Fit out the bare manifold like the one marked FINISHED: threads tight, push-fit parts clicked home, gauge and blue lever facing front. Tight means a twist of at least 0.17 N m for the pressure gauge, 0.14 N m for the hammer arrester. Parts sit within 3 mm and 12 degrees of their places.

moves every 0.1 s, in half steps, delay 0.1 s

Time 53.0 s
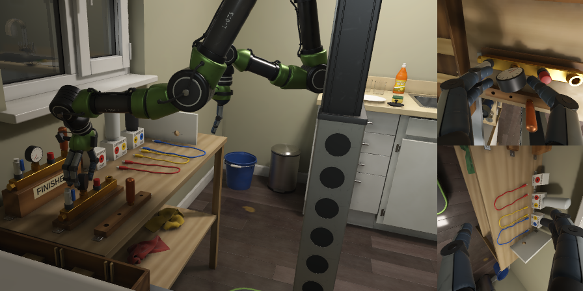C519 R490577558442580519425439525126t500425646i512574647m488574647e592539570 L408611490497598483518518597057t500538645i512463646m488464647e490535466

L502498499501352502500
L500498500501352502500
L500498500501364502500
L500498500501388502500
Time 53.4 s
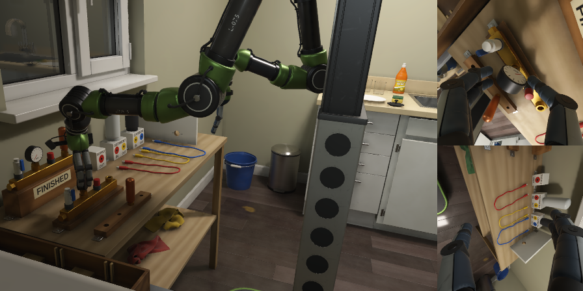C519 R490576558442580519425439525126t500425646i512574647m488574647e592539570 L408611489511598486440518578058t500539646i512463646m488464647e496538466

L500498500502422504500t500491500i500508500m500508500
L500498500501458502500t500488500i500512500m500512500
Lt500488499i500512500m500512500
Lt500487500i500512500m500512500
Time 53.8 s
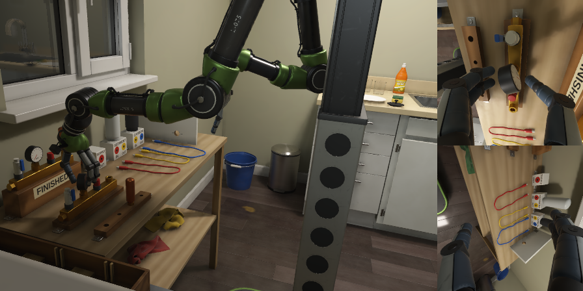C519 R490577558442580519425439525126t500425646i512574647m488574647e592539570 L408611489515599493409517538046t500532646i512469647m488469647e499539466

L503498501500500500500t500488500i500501500m500512500
L503498501500502500500t500493497i500506498m500504498
L503500501500508500500t500484492i500516495m500511495
L502500499500516500500t500480488i500521492m500513493
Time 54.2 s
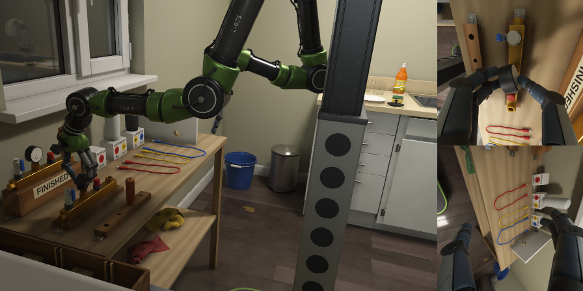C519 R490576558442580519425439525126t500425646i512574647m488574647e592539570 L408610490515599493408517536025t500520646i512474647m488482646e499539466

L502498499500532500500t500485493i500515495m500508496
L503496501500554500500t500484492i500516494m500510496
L503496501500580500500t500484493
L503496503500604500500t500481491i500518493m500512495
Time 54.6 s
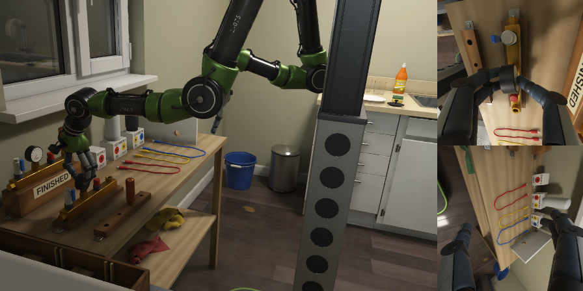C519 R490577558442580519425439525126t500425646i512574647m488574647e592539570 L408611490515599491415517550018t500517642i512478645m488485644e498539466

L505496502500620500500t500478489i500521492m500514494
L505496502501628502500t500475487i500523491m500517493
L505496502502630499500
L505496502502632499500t500471485i500526490m500520491
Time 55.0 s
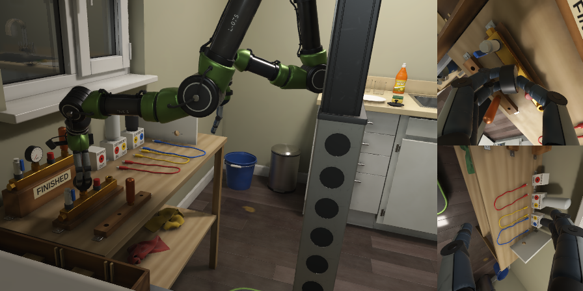C519 R490577558442580519425439525126t500425646i512574647m488574647e592539570 L408611490506598483460518590017t500517642i512479645m488486643e495538466

L505496502502632499500
L506496499502632499500m500521491
L506496499500632500500
L506496499499632498500
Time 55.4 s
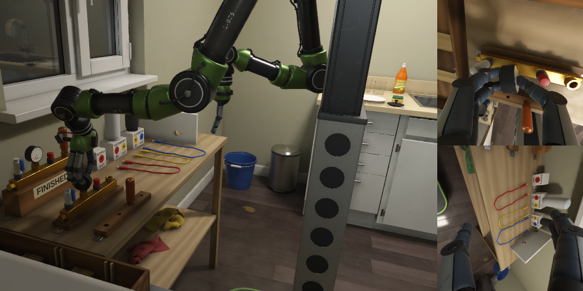C519 R490577558442580519425439525126t500425646i512574647m488574647e592539570 L408611490493598484531518593017t500517642i512480645m488486644e490535466

L506496499499632498500
L505496497499630498500t500475488i500524491m500518492
L505496497499630498500t500479492i500520493m500515494
L505496496499630498500
